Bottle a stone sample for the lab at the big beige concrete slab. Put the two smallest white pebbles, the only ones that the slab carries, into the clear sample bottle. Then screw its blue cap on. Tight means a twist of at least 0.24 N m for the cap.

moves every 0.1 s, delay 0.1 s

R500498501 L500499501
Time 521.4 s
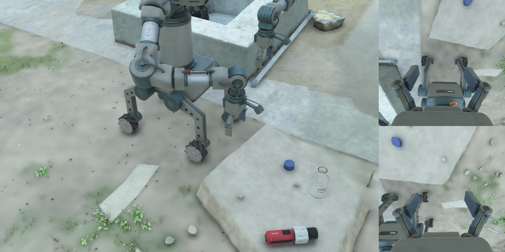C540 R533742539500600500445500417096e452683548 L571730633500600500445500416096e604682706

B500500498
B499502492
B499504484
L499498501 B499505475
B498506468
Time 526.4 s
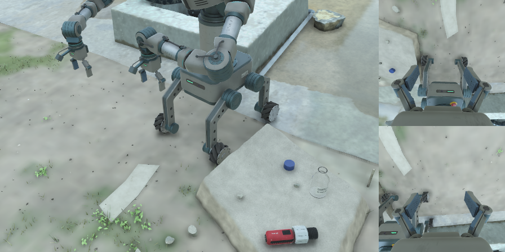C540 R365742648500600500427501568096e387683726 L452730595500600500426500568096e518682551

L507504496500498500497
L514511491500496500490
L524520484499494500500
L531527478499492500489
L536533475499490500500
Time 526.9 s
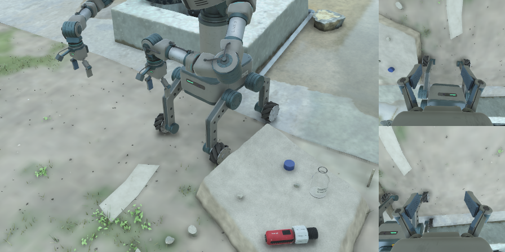C540 R365742648500600500427500568096e388683726 L461738588501600499421501561079e530684549

L539535473499489501490
L539535473498489501500e545501500
L539534473498489500491e540498501
L539535473499490500500
L539535474499490500491
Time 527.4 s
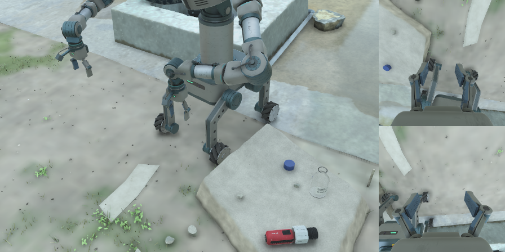C540 R365742648500600500427500568096e388683726 L480756574501600497411502545061e550685548

L539535474498489500500
L538535473498489501500
L538535473498489501500e523497506
L538534474499490500500
L538535474499490500500
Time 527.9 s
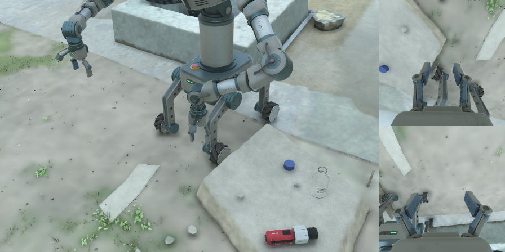C540 R365742648500600500427500568096e388682726 L502779557501600495403502524052e570684552

L538535474498489501500
L538535474498489501500
L538535474498489501500
L538536474498489501500e501508506
L536535475498490501500e497510505
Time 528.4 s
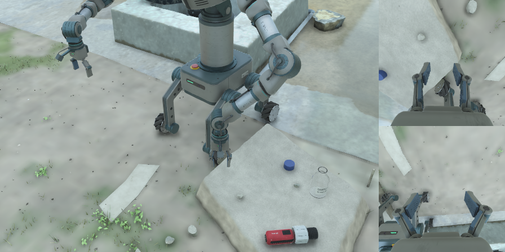C540 R365742648500600500427500568096e388683726 L523799541501600492400501504052e576687556

L535535476498490501500
L533533479498491501500
L523525485499493501500
L514516490499495500500
L506507496
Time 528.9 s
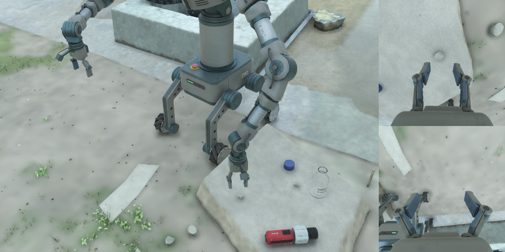C540 R365742648500600500427500568096e388683726 L537815531501600491401500489052e573694560

hold
hold
hold
hold
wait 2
L499497501
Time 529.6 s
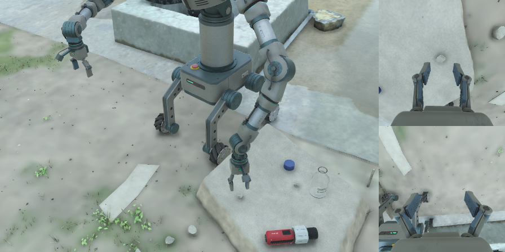C540 R365742648500600500427500568096e388683726 L537816531501600490401500488052e573694560

hold
hold
hold
L501505500
L503512500
L503520501
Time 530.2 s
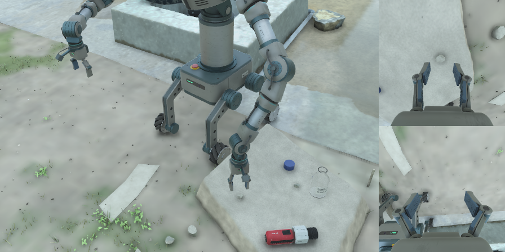C540 R365742648500600500427500568096e388683726 L537817531501600490401500488052e571696561

L502524500
L502520501
L501513501
L500505500
hold
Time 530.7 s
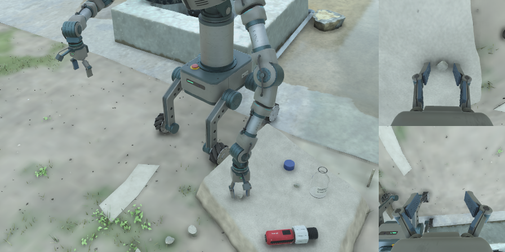C540 R365742648500600500427500568096e388683726 L538828530501600490401500488052e563704566

hold
L500498501500500500460
L500498501500500500460
L500498501500500500460
L500498500500500500460
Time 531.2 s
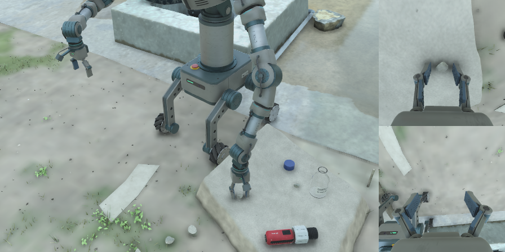C540 R365742648500600500427500568096e388683726 L538828530501600490401500488035e563704566

L500498500500500500472
hold
hold
hold
L504491501500495500500
L510483502501489500500e515486491
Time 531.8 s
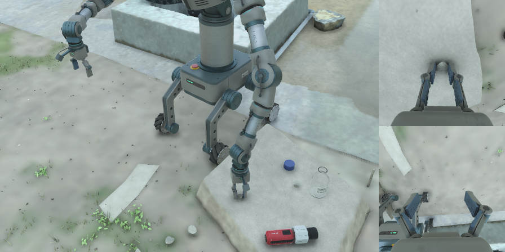C540 R365742648500600500427500568096e388683726 L538828530502600491401500487027e564703565

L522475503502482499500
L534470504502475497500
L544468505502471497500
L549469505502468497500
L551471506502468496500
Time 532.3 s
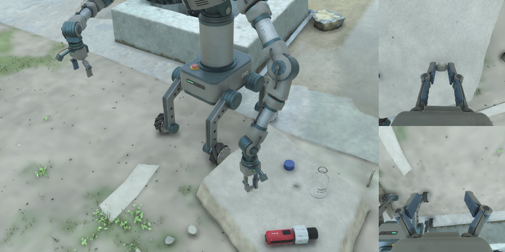C540 R365742648500600500427500568096e388683726 L555814531508599495415504448027e583689561

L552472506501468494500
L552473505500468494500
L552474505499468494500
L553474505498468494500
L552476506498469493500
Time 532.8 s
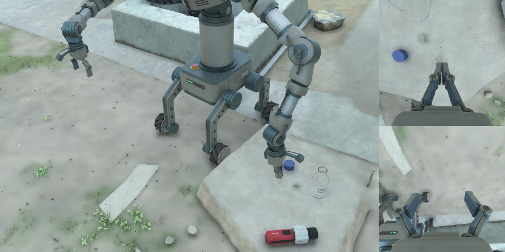C540 R365742648500600500427500568096e388683726 L583800533519598503461510409000e597674562

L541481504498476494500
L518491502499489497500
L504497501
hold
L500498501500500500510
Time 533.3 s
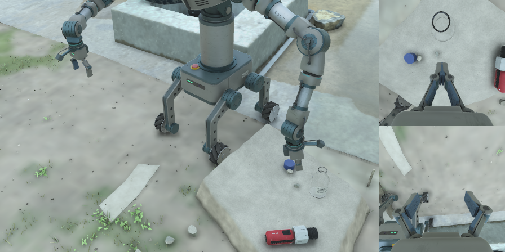C540 R365742648500600500427500568096e388683726 L597794534524597506488509401000e600669562

L500500504501504501508
L500503508502511503524
L499507514503521505500
L499511520504529506536
L498514524505534507500
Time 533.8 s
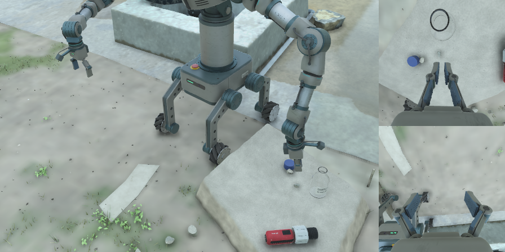C540 R365742648500600500427500568096e388683726 L597797538521598505466512407027e601670564

L498514525505537508515
L499514525504538508500
L500515525503538507500
L499516525502538507500
L499516524501537507500
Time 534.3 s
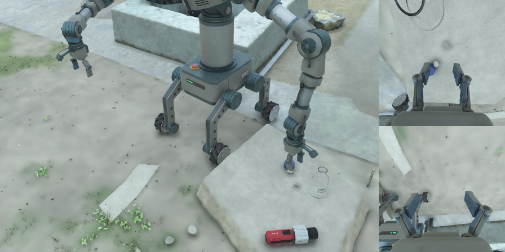C540 R365742648500600500427500568096e388683726 L596806552510599503412510453052e602675567

L499515522500536506500
L498515521500535506500
L499513515500528504500
L499510509499519503500
L499504504499510502500
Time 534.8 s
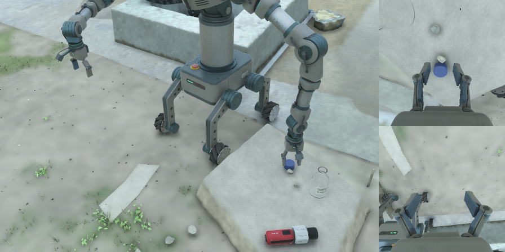C540 R365742648500600500427500568096e388683726 L596815562501600500401501512052e600682570

L500500502
hold
hold
L501505501
L501513502500499499500
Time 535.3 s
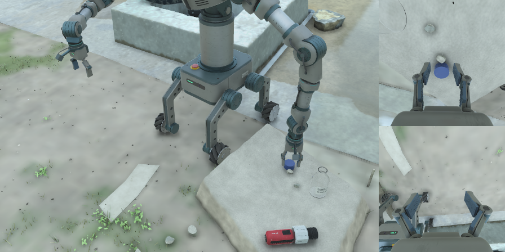C540 R365742648500600500427500568096e388683726 L597817562500600500402500518052e599683570

L500521502
L501525501
L500522499
L499513497
L500505499
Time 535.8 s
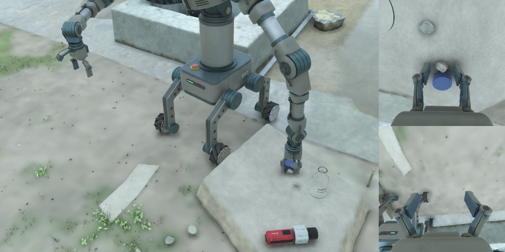C540 R365742648500600500427500568096e388683726 L597829563500600500401500517052e585695568

hold
hold
L499498501500500500460
L500498501500500500460
L500498501500500500460
